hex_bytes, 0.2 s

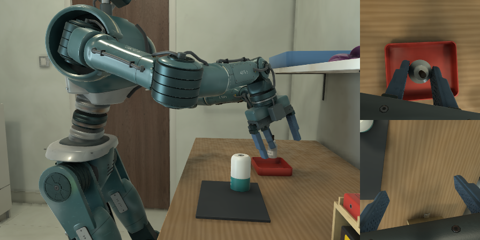R 267 183 796, 37 93 3, 87 -36 33, 100. L 343 252 1113, 40 91 -12, -32 2 -95, 33. Base. Camera 1129, 0 14 99, 100 0 0

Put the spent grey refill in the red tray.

800800800800800800168806802806800800800B99800800800
